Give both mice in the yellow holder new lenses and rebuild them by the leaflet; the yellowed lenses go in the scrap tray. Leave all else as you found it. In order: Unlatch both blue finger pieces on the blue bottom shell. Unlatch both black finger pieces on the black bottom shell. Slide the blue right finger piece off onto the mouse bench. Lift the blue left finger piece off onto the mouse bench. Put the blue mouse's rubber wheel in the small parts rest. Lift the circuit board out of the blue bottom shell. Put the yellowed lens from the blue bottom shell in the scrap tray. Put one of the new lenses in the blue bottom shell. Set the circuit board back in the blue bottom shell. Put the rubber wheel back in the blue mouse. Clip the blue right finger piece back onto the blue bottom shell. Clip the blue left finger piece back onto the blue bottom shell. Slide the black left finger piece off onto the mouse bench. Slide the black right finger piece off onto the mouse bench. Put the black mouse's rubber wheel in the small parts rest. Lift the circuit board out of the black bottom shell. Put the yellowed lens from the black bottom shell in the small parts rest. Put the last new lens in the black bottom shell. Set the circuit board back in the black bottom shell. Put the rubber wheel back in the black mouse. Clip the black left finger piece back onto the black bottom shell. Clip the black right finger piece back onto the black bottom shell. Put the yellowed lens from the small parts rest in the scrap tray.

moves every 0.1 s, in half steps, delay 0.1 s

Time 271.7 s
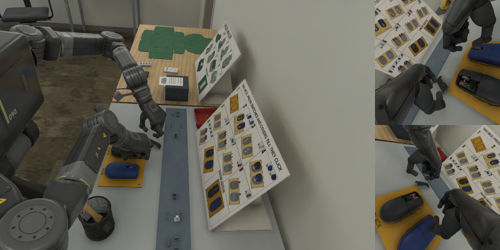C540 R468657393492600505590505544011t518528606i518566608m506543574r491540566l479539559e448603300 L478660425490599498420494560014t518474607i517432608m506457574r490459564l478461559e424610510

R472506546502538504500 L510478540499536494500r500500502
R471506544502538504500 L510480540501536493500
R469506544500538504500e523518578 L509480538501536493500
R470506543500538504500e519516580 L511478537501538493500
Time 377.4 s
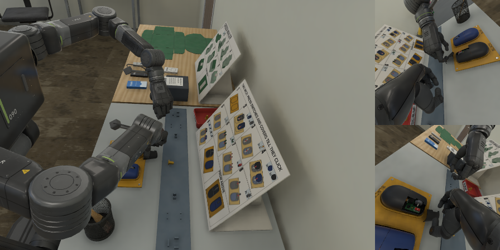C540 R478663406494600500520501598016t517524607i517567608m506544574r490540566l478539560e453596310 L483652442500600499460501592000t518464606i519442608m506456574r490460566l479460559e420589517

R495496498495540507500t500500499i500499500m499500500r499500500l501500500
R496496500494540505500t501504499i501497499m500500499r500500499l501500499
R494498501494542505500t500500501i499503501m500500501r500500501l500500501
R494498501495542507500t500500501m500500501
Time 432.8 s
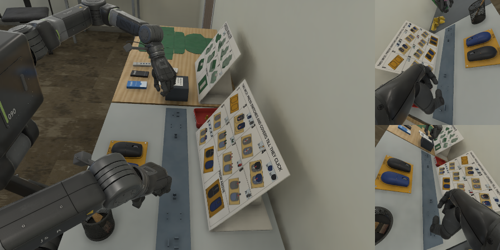C540 R486634339500600501548499588011t517528607i517566608m506543574r490540566l479539559e417579267 L484634454501600500447501585006t518468606i518438608m507457574r490460566l478461560e411581522

hold
hold
hold
hold
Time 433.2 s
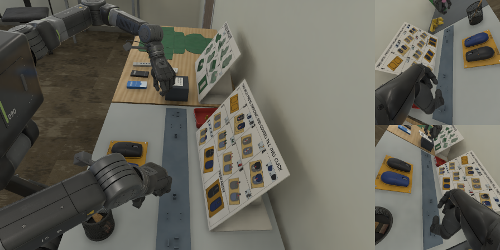C540 R486634339500600501548499588011t517528607i517566608m506543574r490540566l479539559e417579267 L484633454500600500448500585006t518468606i518438608m507457574r490460566l478461560e411581522

hold
hold
hold
hold
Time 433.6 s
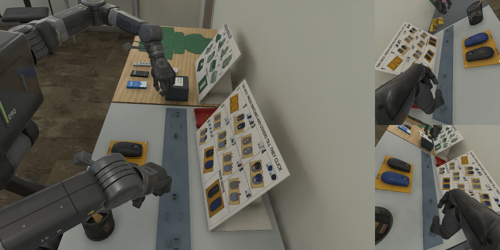C540 R486634339500600501548499588011t517528607i517566608m506543574r490540566l479539559e417579267 L484633454500600500448500585006t518468606i518438608m507457574r490460566l478461560e411581522

hold
hold
hold
hold
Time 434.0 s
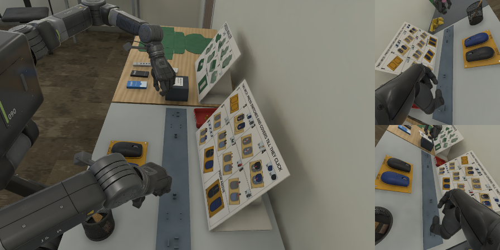C540 R486634339500600501548499588011t517528607i517566608m506543574r490540566l479539559e417579267 L484633454500600500448500585006t518468606i518438608m507457574r490460566l478461560e411581522

done
